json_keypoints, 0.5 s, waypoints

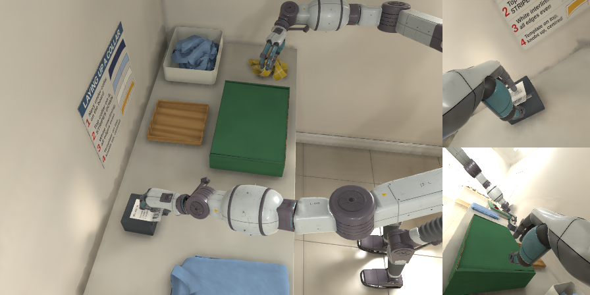R 749 -407 200, 20 54 -82, 34 75 57, 40, tips 21 28 153, 30 88 155, 6 88 154. L 1110 275 82, 39 -4 -92, -92 5 -39, 29, tips 21 -23 153, 22 -91 154, 8 -54 93. Base. Camera 787 871 1290, 8 -60 -80, -99 -13 0
{"right": {"points": [724.7, -471.6, 298.1, 738.7, -429.3, 182.7, 758.9, -384.5, 217.2], "thumb": [21.3, 28.0, 153.1], "index": [30.1, 88.4, 154.7], "middle": [5.6, 88.5, 154.5]}, "left": {"points": [1062.6, 279.8, 192.2, 1087.3, 276.6, 72.3, 1132.3, 274.2, 91.6], "thumb": [21.5, -23.3, 153.0], "index": [22.0, -91.3, 154.4], "middle": [8.5, -54.2, 92.9]}, "base": [0.0, 0.0, 0.000]}

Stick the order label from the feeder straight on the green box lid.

{"right": {"points": [724.6, -470.8, 298.4, 738.6, -428.6, 183.0, 758.8, -383.8, 217.5], "thumb": [21.6, 27.3, 153.5], "index": [30.0, 88.6, 154.8], "middle": [5.7, 87.9, 154.6]}, "left": {"points": [1050.1, 281.6, 192.7, 1086.5, 277.9, 76.7, 1121.4, 276.2, 94.3], "thumb": [21.7, -29.8, 153.6], "index": [23.3, -83.6, 155.0], "middle": [8.5, -54.2, 93.5]}, "base": [-0.1, 0.1, 0.000]}
